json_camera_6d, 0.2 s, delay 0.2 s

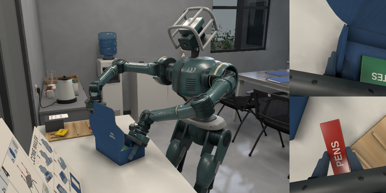R -286 155 1541, 0 99 10, -98 -2 17, 39. L -74 289 1254, -43 89 -13, -63 -19 75, 9. Base. Camera 635, -2 -97 -26
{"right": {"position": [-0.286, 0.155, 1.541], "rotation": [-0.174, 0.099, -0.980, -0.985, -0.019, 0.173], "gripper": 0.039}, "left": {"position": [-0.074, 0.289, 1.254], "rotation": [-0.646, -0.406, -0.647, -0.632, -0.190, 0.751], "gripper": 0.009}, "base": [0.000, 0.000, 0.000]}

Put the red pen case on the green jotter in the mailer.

{"right": {"position": [-0.223, 0.166, 1.459], "rotation": [0.423, 0.056, -0.904, -0.900, 0.144, -0.412], "gripper": 0.033}, "left": {"position": [-0.074, 0.288, 1.254], "rotation": [-0.645, -0.404, -0.648, -0.632, -0.194, 0.750], "gripper": 0.006}, "base": [0.000, 0.000, 0.000]}
